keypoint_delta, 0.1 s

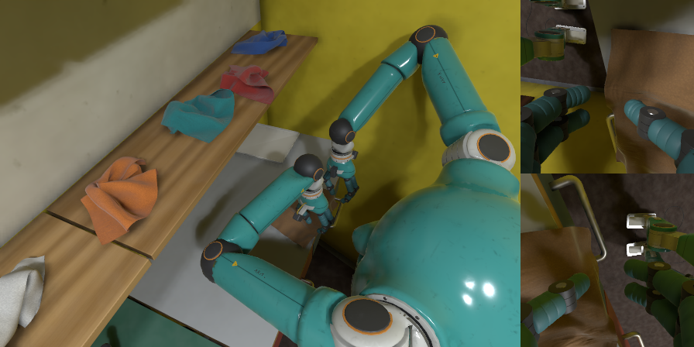R 197 778 653, 4 99 -12, 74 -11 -66, 29, tips 0 -24 146, 12 22 147, -12 23 147. L 107 775 542, 12 99 0, -75 9 66, 29, tips 0 24 146, 12 -22 146, -12 -23 147. Base. Camera 1659, -5 71 70, 100 7 0

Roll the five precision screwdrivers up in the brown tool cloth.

R494492504493500507499501501t500500500i500500500m500500500 L493493508492500506499501500t500500500i500500500m500500500 B500500500
